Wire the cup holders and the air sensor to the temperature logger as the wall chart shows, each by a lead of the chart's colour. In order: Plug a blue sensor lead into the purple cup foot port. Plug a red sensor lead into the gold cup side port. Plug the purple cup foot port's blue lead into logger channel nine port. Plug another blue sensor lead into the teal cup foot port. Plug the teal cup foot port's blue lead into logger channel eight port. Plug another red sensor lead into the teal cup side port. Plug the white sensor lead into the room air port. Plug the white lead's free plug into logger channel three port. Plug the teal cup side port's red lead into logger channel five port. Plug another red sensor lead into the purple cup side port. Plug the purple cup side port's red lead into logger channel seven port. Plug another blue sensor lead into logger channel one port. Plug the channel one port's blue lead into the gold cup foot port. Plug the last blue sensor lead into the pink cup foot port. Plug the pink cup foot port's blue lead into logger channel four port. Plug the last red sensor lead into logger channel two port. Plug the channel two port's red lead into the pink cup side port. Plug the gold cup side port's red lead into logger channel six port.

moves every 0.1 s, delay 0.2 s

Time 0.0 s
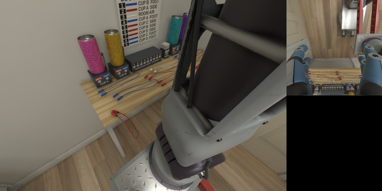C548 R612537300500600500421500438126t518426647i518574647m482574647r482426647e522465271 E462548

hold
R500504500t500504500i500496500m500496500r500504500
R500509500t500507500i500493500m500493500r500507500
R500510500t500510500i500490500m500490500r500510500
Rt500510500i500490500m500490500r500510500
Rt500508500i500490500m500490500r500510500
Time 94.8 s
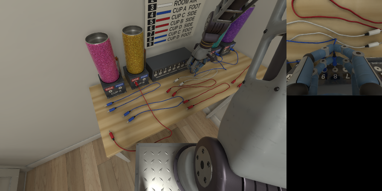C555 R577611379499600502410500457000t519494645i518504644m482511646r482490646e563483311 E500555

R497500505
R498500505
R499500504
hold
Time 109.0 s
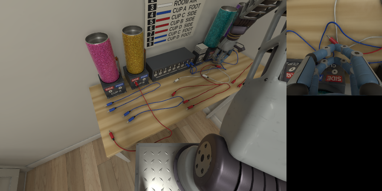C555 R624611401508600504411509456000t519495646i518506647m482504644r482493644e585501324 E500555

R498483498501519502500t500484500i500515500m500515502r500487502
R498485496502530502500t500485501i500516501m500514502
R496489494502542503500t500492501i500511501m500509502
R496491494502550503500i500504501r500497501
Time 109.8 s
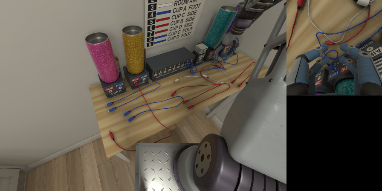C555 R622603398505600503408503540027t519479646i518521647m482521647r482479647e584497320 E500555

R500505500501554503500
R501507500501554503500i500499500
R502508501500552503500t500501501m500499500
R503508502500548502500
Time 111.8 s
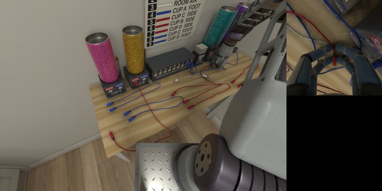C555 R623619398500600500526500597007t519488646i518511646m482513646r482488645e588506326 E500555

Rt500516493i500477488m500473486r500525488
Rt500513494i500480489m500475487r500523489
Rt500512494i500481490m500477488r500522490
R500502500t500511495i500483491m500479490r500520491
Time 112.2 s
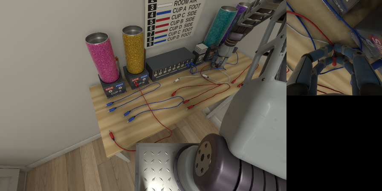C555 R623620398500600500526500597000t519491645i518507644m482511646r482489645e588506326 E500555

R500496500t500510495i500484492m500480490r500518492
R500491500t500512494i500481490m500476488r500522490
R500491500t500515493i500478488m500473486r500525488
R500494500t500514493i500479488m500475487r500524488
R500491500500498500500t500510496i500485493m500481491r500519492
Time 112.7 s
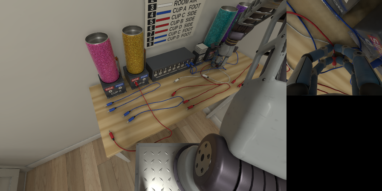C555 R623617398500600500526500597000t519491645i518507644m482510646r482489645e587505325 E500555

R500485500500494500500t500505498i500491496m500487495r500513495
R499481499500485499500t500502500i500496499m500493498r500507498
R498482497500474499500m500492497
R498483495500462498500r500508497
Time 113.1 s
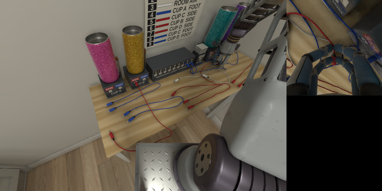C555 R623613398500600500520500598000t519491645i518507645m482510646r482489646e586502324 E500555

R500484495500454498500t500503499i500494498
R500487496500450498500m500491497r500509497
R501491496499449498500
R502495497499449497500
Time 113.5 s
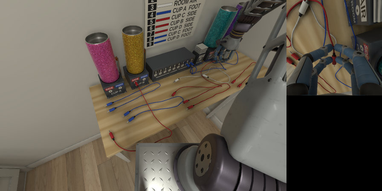C555 R622606396502600501467499594000t519491646i518507645m482510646r482488646e585497320 E500555

R503498499498448497500t500504499
R504502501498448497500
R504505502498448497500
R504507504498449497500t500504498i500493497m500493497r500507497
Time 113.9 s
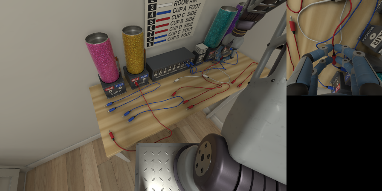C555 R623604396504600502413503549000t519491646i518507646m482510647r482489646e584496319 E500555

R503510506498451496500t500506497i500491496m500493497r500507497
R502511508498458497500t500507497i500490496m500492497r500508497
R501510509498467497500t500508497i500489495m500491496r500510496
R499509510499479498500i500488494m500489495r500511495
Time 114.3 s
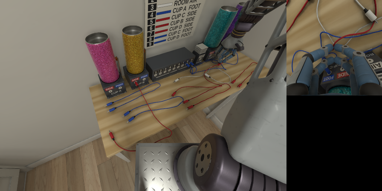C555 R625608397507600503402507481000t519491646i518507646m482505645r482493645e585499321 E500555

R497509508499489499500t500509496i500486494m500488495r500512495
R498506505500496500500t500510495i500485493m500487494r500513494
Rt500511495i500483492m500486493r500514493
Rt500512494i500482491m500484492r500516492
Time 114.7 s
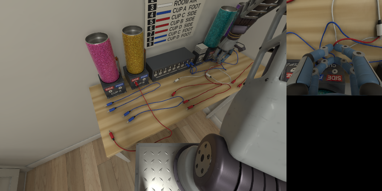C555 R624611401508600503411508456000t519491646i518507646m482505645r482494645e585502324 E500555

R500500500500500500500t500513493i500481490m500483491r500517491
Rt500514493i500480489m500482490r500518490
R500495498t500515493i500479489m500481490r500519490
R500487496t500516492i500478488m500480489r500520489
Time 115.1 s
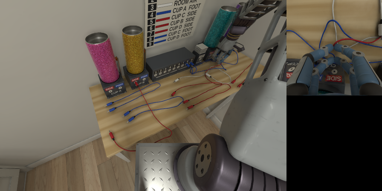C555 R624612401508600504411509456000t519491646i518507646m482505645r482494645e585502324 E500555

R499480491500502501500i500477487m500479488r500521489
R498480486500506502500t500517491i500476486m500478487r500522488
R496484481499509502500t500518490i500475485m500477486r500523486
R495488478499512503500t500519490i500474484m500476485r500524486
